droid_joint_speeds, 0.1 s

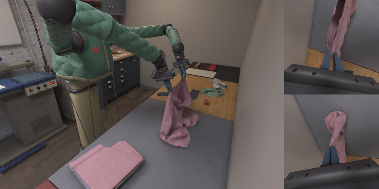R joints 115 32 -125 115 -102 49 -5, 760 -50 333, 36 17 -92, -93 1 -36, 2. L joints 102 55 -109 118 -105 60 -25, 760 219 333, 36 -17 -92, -93 0 -37, 11. Torso joints 841. Base. Camera 1043 -835 709, -46 76 -45, 85 52 0

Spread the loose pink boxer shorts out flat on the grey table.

[-0.11, 0.00, -0.04, 0.14, -0.14, 0.03, 0.19, 1.00, -0.11, 0.08, -0.05, 0.22, -0.24, -0.01, 0.20, 0.95, 0.002, 0.000, 0.000, 0.00]
